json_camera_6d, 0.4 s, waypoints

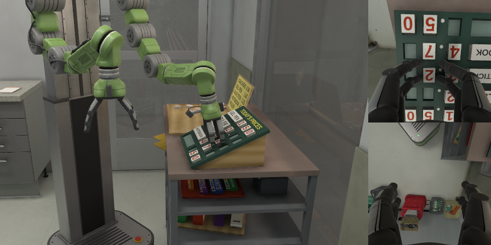R -222 9 1080, -1 95 32, 99 -4 15, 126, tips 18 -74 147, 18 74 147, -18 74 147, -18 -74 147. L 118 62 1311, 19 92 35, -13 -33 94, 35, tips 18 26 147, 18 -25 147, -18 -23 145, -18 23 146. Base. Camera 565, 1 -95 -32
{"right": {"position": [-0.222, 0.009, 1.080], "rotation": [-0.160, -0.318, 0.934, 0.987, -0.042, 0.155], "gripper": 0.126, "thumb": [0.018, -0.074, 0.147], "index": [0.018, 0.074, 0.147], "middle": [-0.018, 0.074, 0.147], "ring": [-0.018, -0.074, 0.147]}, "left": {"position": [0.118, 0.062, 1.311], "rotation": [-0.972, 0.227, -0.060, -0.134, -0.326, 0.936], "gripper": 0.035, "thumb": [0.018, 0.026, 0.147], "index": [0.018, -0.025, 0.147], "middle": [-0.018, -0.023, 0.145], "ring": [-0.018, 0.023, 0.146]}, "base": [0.000, 0.000, 0.000]}

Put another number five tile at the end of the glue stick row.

{"right": {"position": [-0.222, 0.008, 1.080], "rotation": [-0.160, -0.318, 0.934, 0.987, -0.043, 0.154], "gripper": 0.126, "thumb": [0.018, -0.074, 0.147], "index": [0.018, 0.074, 0.147], "middle": [-0.018, 0.074, 0.147], "ring": [-0.018, -0.074, 0.147]}, "left": {"position": [0.110, 0.026, 1.319], "rotation": [-0.983, 0.140, -0.122, -0.165, -0.359, 0.918], "gripper": 0.041, "thumb": [0.018, 0.029, 0.147], "index": [0.018, -0.028, 0.147], "middle": [-0.018, -0.029, 0.147], "ring": [-0.018, 0.029, 0.147]}, "base": [0.000, 0.000, 0.000]}
